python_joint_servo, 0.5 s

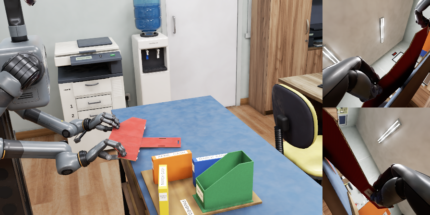R joints -50 17 -23 122 34 36 -56, 373 -258 73, 87 -31 -40, 48 27 84, 0, tips 17 40 124, 24 55 125, 6 52 124, -13 49 121. L joints -33 19 -36 106 3 34 -19, 398 71 48, 86 -31 -40, -28 36 -89, 0, tips 17 -40 123, 24 -54 125, 6 -53 124, -13 -51 120. Torso joints 757. Base. Camera 217 -1538 765, 23 90 -36, 96 -27 -6
right.servo_j([-0.867, 0.302, -0.405, 2.135, 0.593, 0.634, -0.974])
right.gripper.move(0.000)
right.move_thumb(0.017, 0.040, 0.124)
right.move_index(0.024, 0.055, 0.125)
right.move_middle(0.006, 0.052, 0.124)
right.move_ring(-0.013, 0.049, 0.121)
left.servo_j([-0.583, 0.339, -0.629, 1.856, 0.052, 0.599, -0.331])
left.gripper.move(0.000)
left.move_thumb(0.017, -0.040, 0.123)
left.move_index(0.024, -0.054, 0.125)
left.move_middle(0.006, -0.053, 0.124)
left.move_ring(-0.013, -0.051, 0.120)
torso.move(0.757)
base.move(0.000, 0.000, 0.000)

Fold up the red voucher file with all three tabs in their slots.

right.servo_j([-0.872, 0.046, -0.289, 2.412, 0.491, -0.107, -1.187])
right.move_thumb(0.022, 0.073, 0.107)
right.move_index(0.023, 0.037, 0.117)
right.move_middle(0.006, 0.043, 0.119)
right.move_ring(-0.013, 0.046, 0.119)
left.servo_j([-0.469, 0.508, -0.626, 2.051, -0.016, 0.205, -0.226])
left.move_thumb(0.021, -0.069, 0.108)
left.move_index(0.022, -0.035, 0.115)
left.move_middle(0.006, -0.045, 0.120)
left.move_ring(-0.013, -0.048, 0.119)
